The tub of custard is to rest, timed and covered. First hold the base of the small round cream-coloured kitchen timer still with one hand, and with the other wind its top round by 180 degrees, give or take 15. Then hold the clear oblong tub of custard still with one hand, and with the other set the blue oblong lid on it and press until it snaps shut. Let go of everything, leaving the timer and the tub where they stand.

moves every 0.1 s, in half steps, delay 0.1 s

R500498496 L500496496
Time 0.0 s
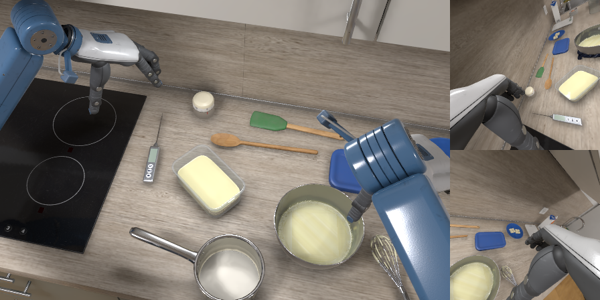C554 R572684359500600500584501554136t521485675i530648677m506649678r482650673l460647646e575645234 L437705438500600499416500446136t521515675i530352677m506351678r482350673l460353646e341716383

Li499500500m500502500
Li497500500m500527498r500515502l500503502
Li494500500m501563479r501559491l502531509
Li493500499m502577446r502584458l509576494
Lm503556439r503572424l511587454
Lm502524456r501533433l506555432
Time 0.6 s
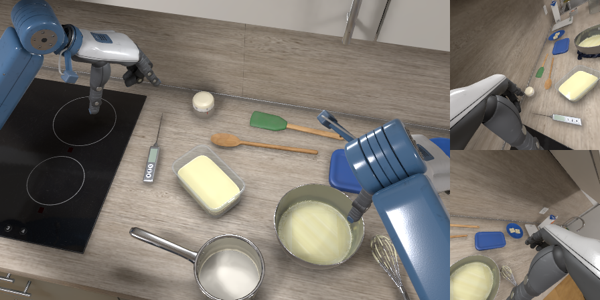C554 R572684359500600499584501554136t521485675i530648677m506649678r482650673l460647646e575645234 L437704438500600499416499446104t521516675i523354677m507426641r484426647l466411650e341716383

Lm501505483r501506464l502516451
Lm500502491l501499481
Lm500500493r501500498l501498495
Ri499500500m500497500 Lm500500495l501498495
Ri497500500m500473498r500485502l500497502 Ll500499496
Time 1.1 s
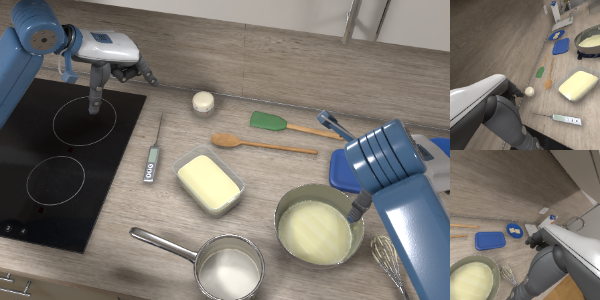C554 R572684359500600499584501554136t521485675i530648677m506649678r482650673l460647646e575645234 L437705438500600499416499446097t521516675i522357678m509438606r486443594l470445588e341716383

Ri494500500m501437479r501441491l502469509
Ri493500499m502423446r502416458l509424494
Rm503444439r503429424l511413454
Rm502476456r501467433l506445432
Rm501495483r501494465l502484451
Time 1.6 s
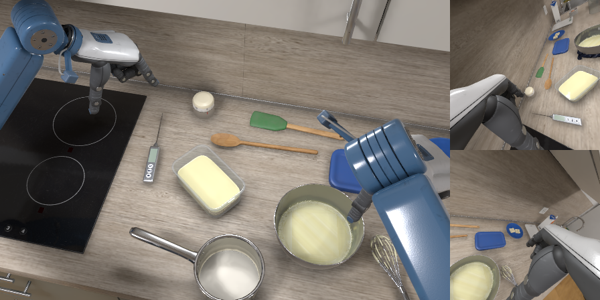C554 R572684359500600499584501554098t521484675i522644678m508564621r485558614l469558623e575645234 L437704438500600499416499446097t521516675i522357678m509438606r486443594l469445585e341716383

Rm500498491l499502479
Rm500500493r501500497l501502495
Rr501500498l501501496 Le492490501
Rl501500497 Le478476500
Le472468501
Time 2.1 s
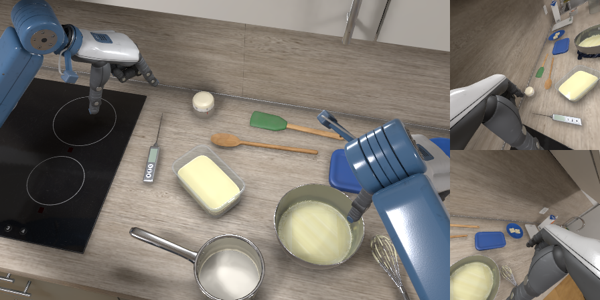C554 R572684359500600499584501554097t521484675i522643678m509562605r486557594l470555586e575645234 L437705438500600499416499446097t521516675i522357678m509438606r486443594l469445585e340715383

Le470466499
Le472466499
L500498496e474466499
Le476466500
Le478466500
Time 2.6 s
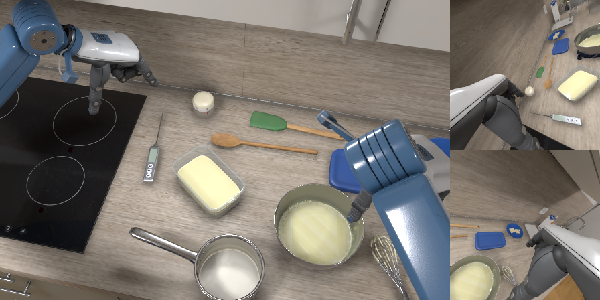C554 R572684359500600499584501554097t521484675i522643678m509562605r486557594l470555585e575645234 L437705438500600499416499446097t521516675i522357678m509438606r486443594l469445585e332707382

Le480466500
L500496496e482466500
L502498496e482468500
Le484464502
Le484468500
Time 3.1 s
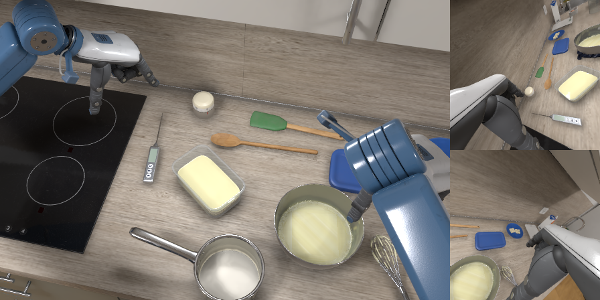C554 R572684359500600499584501554097t521484675i522643678m509562605r486557594l470555585e575645234 L437705438500600499416499446097t521516675i522357678m509438606r486443594l470445585e327698381

Le490474501
hold
hold
hold
R490502505502496502500t500503501i499499500 L504500502500494496500t500497501i499501500
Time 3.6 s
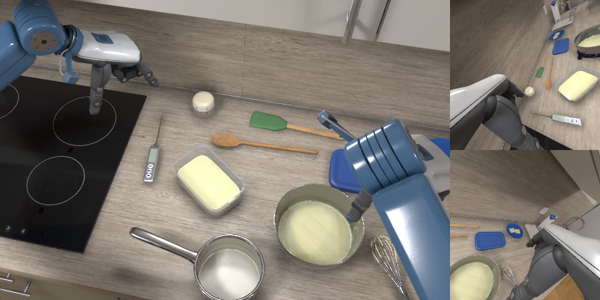C554 R572684359500600499584501554097t521484675i522643678m509562605r486557594l470555585e575645234 L437705438500600499416499445097t521516675i522357678m509438606r486443594l469445585e324694381

R482508516504492504500t500506501i499495500 L509504509497486490500t500494501i499505500
R473514529507490505500t500509501i500493500 L514510517494480484500t500491501i500507500
R468518537507486507500t500510501i500494499 L518514520492474483500t500490501i500506499
R464520542507484509500t500510500i500496498 L520514522492470481500t500490500i500504498
R464520542509484509500t500511500i500495499 L520514522494470479500t500489500i500505499e497512492
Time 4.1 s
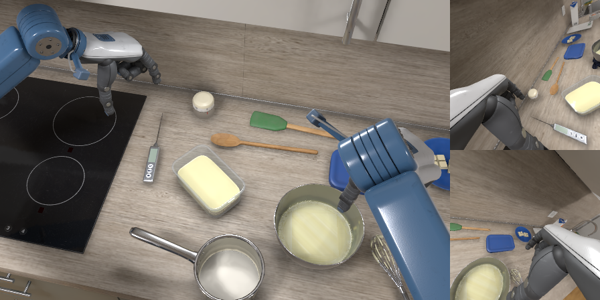C554 R566688367495600503578503562081t522495677i521632679m509562605r486557594l470555585e575648237 L442707442511599495427505432081t522505677i521368679m509438606r486443594l470445585e324696380

R464520540511484507500t500511500i500493500 L520514520494470479500t500489500i500507500
R464520540511484507500t500511500i500490500 L520514520492468481500t500489500i500510500
R466520540509486509500t500511500i500489500 L520514520492468481500t500489500i500511500
R466520542509486509500t500510500i500490500 L520514522494470479500t500490500i500510500
R462522542509484509500t500510500i500490500 L520516522494470479500t500492500i500508500m500500498r500499498l501500499
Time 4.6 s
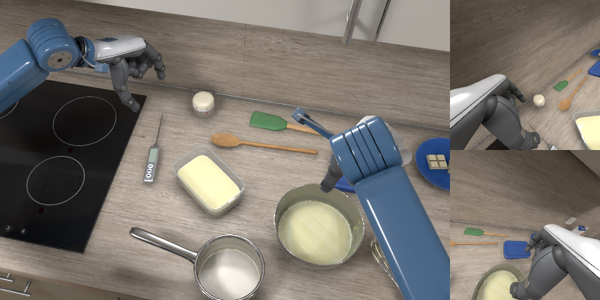C554 R556694379486599508568504573057t522513677i521619678m509562605r486557594l470555585e572655243 L449712449531595493451510413057t522488677i521381678m509438606r486443594l470445585e324700378

R464520542511484509500t500509500i500495500 L520516520494470481500t500502500i500500499m501500500r500499500l501500500
R464520542511484509500t500503500i500495500 L520514518494470481500t500501500i500501500m501500500
R466522540509484509500t500502500i500497500 L520516518494468481500t500497500i500504500m500500501
R464520540509486509500i500497500e479542532 L520516520494468479500t500482499i501518499m500500497r500500497l500500497
R464520542511486509500t500511499i501489499m500500497r500501497l500501498 L522516520494470479500t500499500i500499500m499500500r500501500l500501500
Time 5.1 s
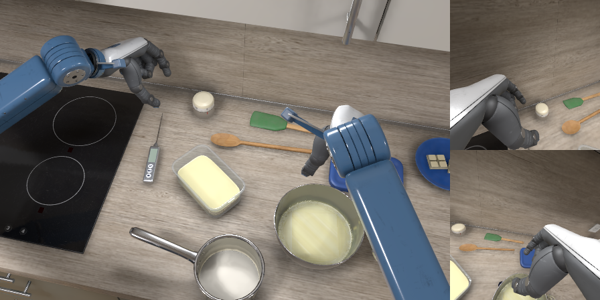C554 R546700391477597511556504583044t522521677i521611678m509562605r486557594l470555585e569663250 L455716455548588497477510403051t522484677i521386678m509438605r486443594l470444585e326706377

R464522542511484509500t500502500i500499500m500500501r500501500l501500500 L520516518494470481500t500502500i500495500l500500501e517514506
R464522542511484509500m500500501r500500501 L522516518492470481500t499508500i499489500r500500502
R466522542511486507500 L522518518492470481500t500503500m500500501
R466524542509486507500 L524528518492470483500i500499500
R468528539509488507500 L530550517494474484500
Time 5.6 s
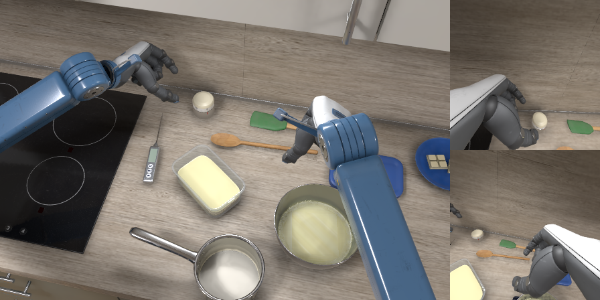C554 R535707405467593514542501591040t522524677i522609678m509562605r486557594l470555585e563672258 L463722462564576508509502400049t521482677i521385678m508438605r486443594l470445585e331712378

R474534537509490507500i500501500e473522531 L534570517497480486500
R481534530507492505500e479504526 L529574509499488492500
R490530521504494504500e484494520 L521564504
R493522511e489490513 L514546499
R496512504504500502500e493494511 L508528497
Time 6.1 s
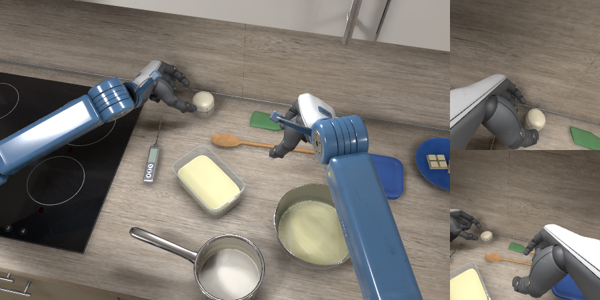C554 R529716413461591515534499594041t522524677i522610678m509562605r486557594l470555585e557675265 L470738466568572514522498402049t522482677i521385678m509438606r486443594l470445585e338722377

R500502500 L504512496
hold
hold
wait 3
R497496494 L498494496
L497494494
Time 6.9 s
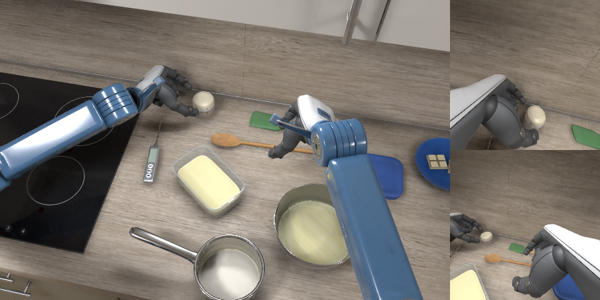C554 R529718415460590516534498594041t522524677i522610678m509562605r486557594l470555585e557674265 L472743466568572514522498402049t522482677i521385678m509438606r486443594l470445585e339724376

L497494494
R500496496
hold
hold
R498496496 L510514501
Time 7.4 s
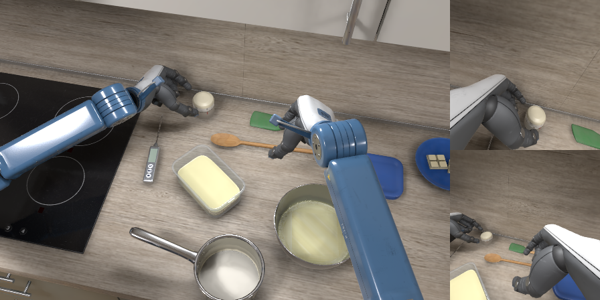C554 R529718414460590516534498594041t522524677i522610678m509562605r486557594l470555585e558673265 L471742466568572514522498402049t522482677i521385678m509438606r486443594l470445585e339724376

L522532504
L529544505
L526540503e528518503
L518532502
L510520499
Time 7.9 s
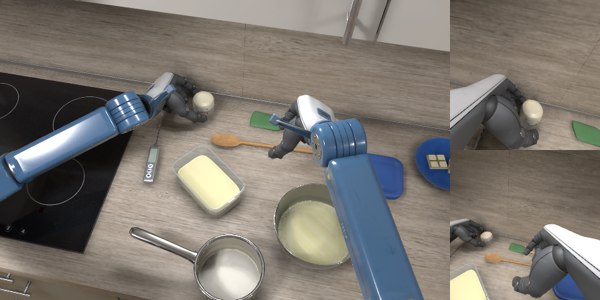C554 R529718414460590516534498594041t522524677i522610678m509562605r486557594l470555585e558673265 L477751468568572514522498402049t522482677i521385678m509438606r486443594l470445585e344728376

hold
L500498496
hold
hold
Lt500497500i500502500
L502496496t500494500i500505500
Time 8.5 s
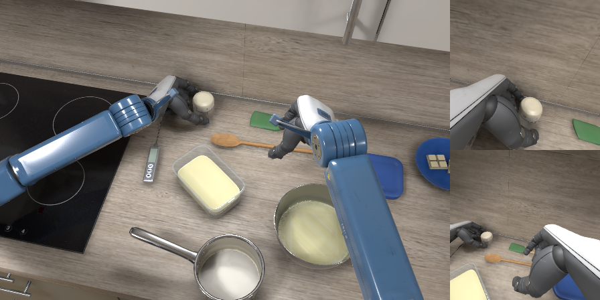C554 R529717414460590516534498594041t522524677i522610678m509562605r486557594l470555585e558673264 L479754468568572514522498402049t522482677i521385678m509438606r486443594l470445585e346730376

Lt500491500i500508500
Lt500489500i500510500
Lt500489500i500511500
Lt500490500i500498500
Lt500492498i501509498m500500498r500500498l500500498
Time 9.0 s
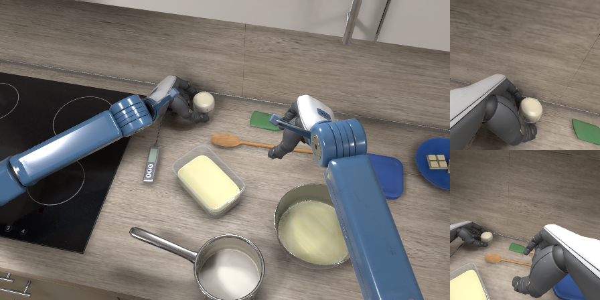C554 R529717414460590516534498594041t522524677i522610678m509562605r486557594l470555585e558673264 L479754468568572514522498402035t522472677i521393678m509438605r486443594l470445585e346730376

L498498498t501482496i502521496m500501495r500500496l501500496
Lt502475493i504534492r500500496
Li503531493m500500495r500500496l501499496
L500496496t502471493i503531493m500500495r500500496l501499496
Lt502470493r500500496
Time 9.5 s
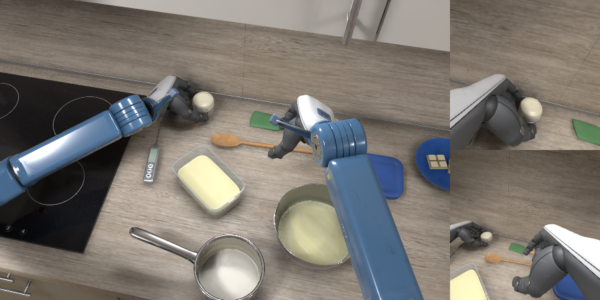C554 R529718414460590516534498594041t522524677i522610678m509562605r486557594l470555585e558673264 L479754468568572514522498402033t521471676i521395678m509439599r486443589l470444580e346730376

Li504530493m500500496r500499496l501499497
Lm501500496r500499496l500499497
hold
Lm500499496r499499496l500499497
hold
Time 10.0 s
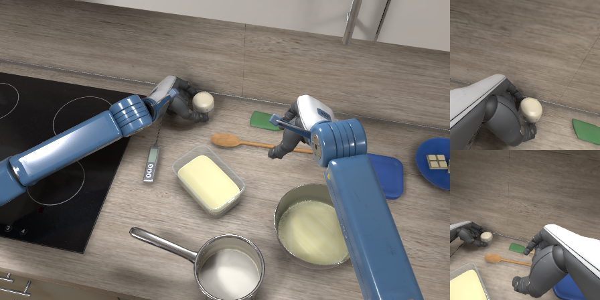C554 R529718414460590516534498594041t522524677i522610678m509562605r486557594l470555585e558673265 L479754468568572514522498402033t521471676i521395678m509439593r486442583l470442575e346730376

hold
L500482496m500498498r500498498l500499498
L503466494500502500500
L517452484500512500500
L527452471500524500500r499498499e491452533
L535464466500532500500
